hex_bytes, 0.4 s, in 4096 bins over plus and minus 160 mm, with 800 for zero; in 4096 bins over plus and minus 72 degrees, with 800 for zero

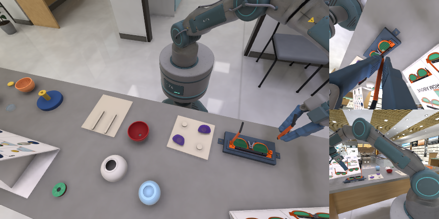R 372 508 223, -44 90 -8, 13 -2 -99, 8. Base. Camera 644, -4 83 56, 100 5 0

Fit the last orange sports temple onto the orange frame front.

998918A6B89676392DFFF800800800
